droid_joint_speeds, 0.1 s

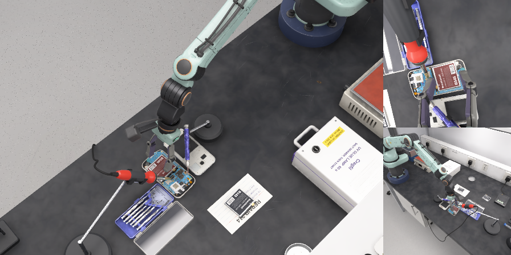R joints -8 67 -8 61 -9 35 8, 570 47 49, 30 2 -95, 6 -100 0, 42. Camera 884 496 1125, -34 -37 -87, -73 68 -1

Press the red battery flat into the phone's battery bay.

[0.12, 0.27, 0.13, -0.80, -0.05, 0.89, 0.04, 0.20]
